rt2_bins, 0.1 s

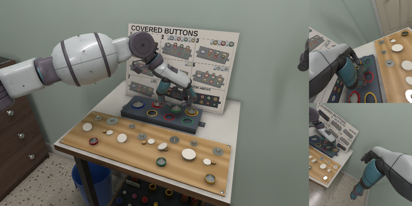R 663 -413 325, 0 0 -100, 100 0 0, 119, tips 21 -14 152, 30 130 154, 6 130 155. L 891 -124 56, 0 -5 -100, -28 96 -5, 16, tips 25 -32 134, 26 -82 136, 9 -55 79. Camera 283 -259 486, 78 28 -55, 33 -94 -1

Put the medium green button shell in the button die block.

0 128 128 128 128 128 128 0 128 128 128 128 128 128 128 128 128 138 132 124 128 128 123 254 128 128 128 128 128 128 128 128 128
